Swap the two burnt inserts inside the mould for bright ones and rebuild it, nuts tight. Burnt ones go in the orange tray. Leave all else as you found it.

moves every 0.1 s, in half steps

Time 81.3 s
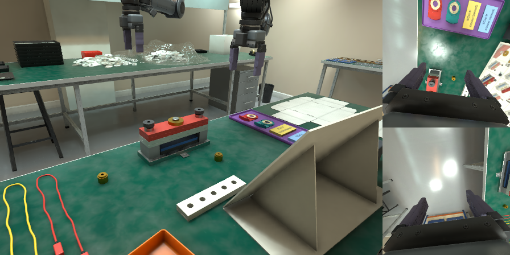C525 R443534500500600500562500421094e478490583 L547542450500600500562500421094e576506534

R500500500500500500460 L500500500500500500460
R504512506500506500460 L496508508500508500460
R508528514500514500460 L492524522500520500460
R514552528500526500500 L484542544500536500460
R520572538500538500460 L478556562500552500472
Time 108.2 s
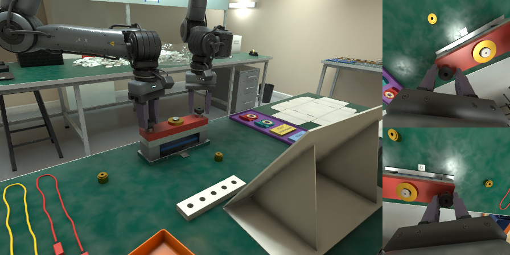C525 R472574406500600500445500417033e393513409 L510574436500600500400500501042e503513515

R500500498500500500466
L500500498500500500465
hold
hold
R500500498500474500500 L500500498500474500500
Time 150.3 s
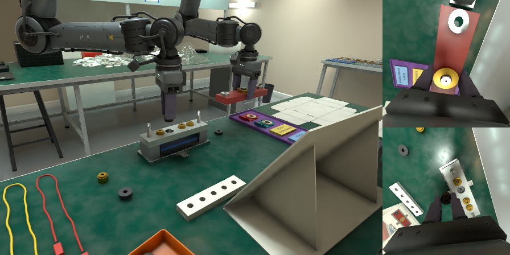C525 R487566401500600501467500595025e400515423 L551567462500600500438499579058e495507528

R508510398500534500500
R508518398498536500500
R508522400498536500500
R510524398498536500500
R510524400498534500500
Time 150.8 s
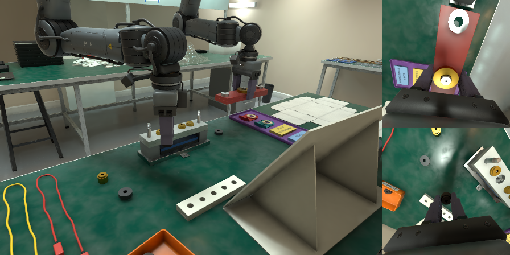C525 R489571373500600501501499600025e412517421 L551567462500600500438499579058e495507528

R508522400498534500500
R508522400500534500500
R510524400500536500500
R510524400498536500500
R508522400498534500500
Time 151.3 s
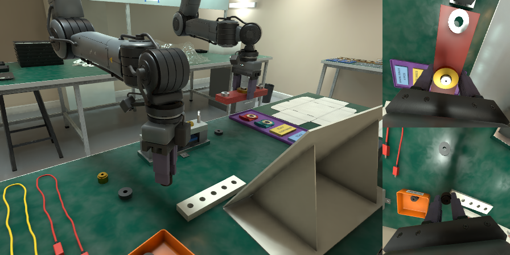C525 R491578346500600501534499594025e427516409 L551567462500600500438500579058e495507528

R506522400498534500500
R508524400498536500500
R508524402498536500500
R508520406498532500500
R506516424500526500500
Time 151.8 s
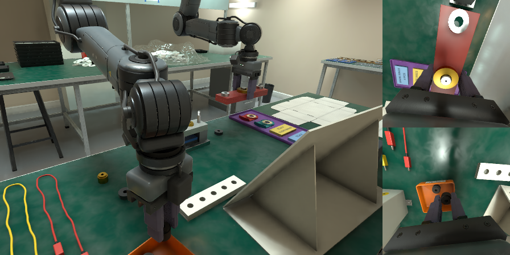C525 R492585319500600500563500578025e442508390 L551567462500600500438500579058e495507528

R504510448500518500500
R502504474498508500500
R500502492498502500500
R502500500
hold
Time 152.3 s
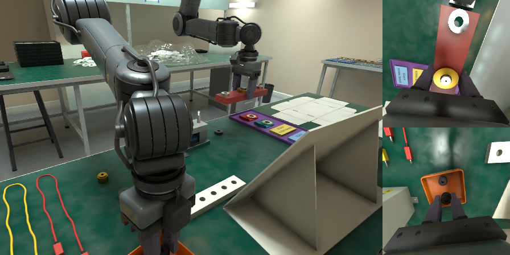C525 R493586312500600500569500572025e446504384 L551567462500600500438499579058e495507528

hold
hold
R500516502
R500532500
R502544500
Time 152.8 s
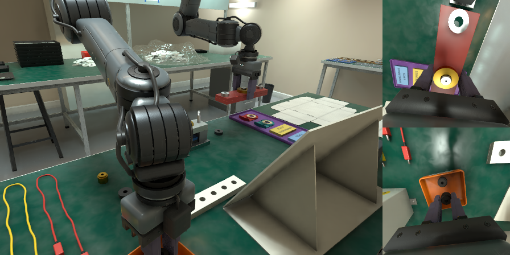C525 R493590312500600500569500572025e446503383 L551567462500600500438499579058e495507528

R502546498
R502536500
R500522500
R500510500
hold
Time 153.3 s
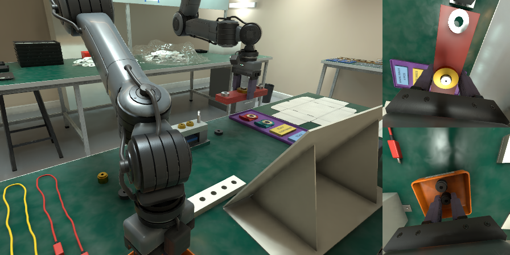C525 R493598312500600500569500572025e449499378 L551567462500600500438499579058e495507528

hold
R500504502500500500512
hold
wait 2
R502500500
hold
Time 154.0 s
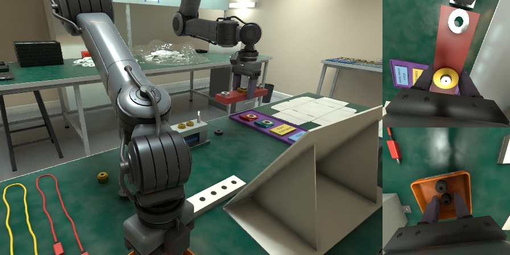C525 R493598312500600500569500572037e449499378 L551567462500600500438499579058e495507528

R502488498500498500500
R500470500500496500500
R494462510500488500505e482528536
R484466524500474500500e470536548
R470476546500462500500e450548560
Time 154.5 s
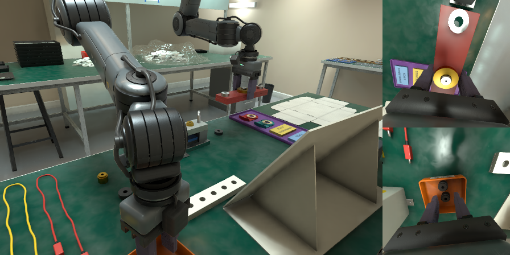C525 R490590315501600500558500582037e445505385 L552567462500600500438499579058e495507528

R450490566500456500500
R438500582502452500500
R436502586502450502500
R438502584500448500500
R436502584500448500500
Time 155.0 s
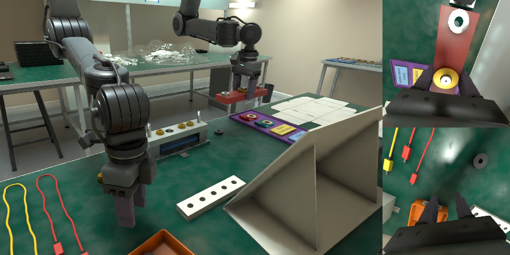C525 R474590338500600500515500599042e425516408 L551567462500600500438499579058e495507528

R434502586500448500500
R436502588500448500500
R438502586502448500500
R438500584502448500500
R438500584500450500500
